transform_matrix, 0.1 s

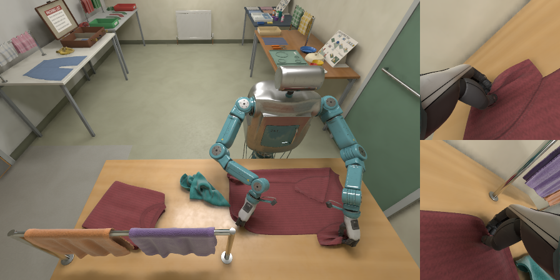R 618 -264 815, 1 0 -100, 71 -71 1, 10, tips 16 37 123, 21 61 125, 4 63 125. L 700 189 814, 1 -1 -100, -99 -14 -1, 2, tips 16 -41 122, 21 -58 124, 4 -60 124. Base. Camera 993 -434 1793, -70 0 -72, 1 100 -1
right matrix: 0.706 0.708 0.008 0.618 0.708 -0.706 -0.001 -0.264 0.005 0.006 -1.000 0.815; gripper: 0.010; thumb: 0.016 0.037 0.123; index: 0.021 0.061 0.125; middle: 0.004 0.063 0.125
left matrix: 0.137 -0.991 0.012 0.700 -0.991 -0.137 -0.006 0.189 0.008 -0.011 -1.000 0.814; gripper: 0.002; thumb: 0.016 -0.041 0.122; index: 0.021 -0.058 0.124; middle: 0.004 -0.060 0.124
base: 0.000 0.000 0.000

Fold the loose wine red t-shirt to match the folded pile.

right matrix: 0.706 0.708 0.002 0.617 0.708 -0.706 0.002 -0.263 0.003 0.000 -1.000 0.811; gripper: 0.000; thumb: 0.017 0.051 0.118; index: 0.021 0.050 0.121; middle: 0.004 0.058 0.123
left matrix: 0.137 -0.991 0.005 0.698 -0.991 -0.137 -0.004 0.189 0.005 -0.004 -1.000 0.810; gripper: 0.000; thumb: 0.017 -0.051 0.119; index: 0.020 -0.050 0.122; middle: 0.004 -0.057 0.124
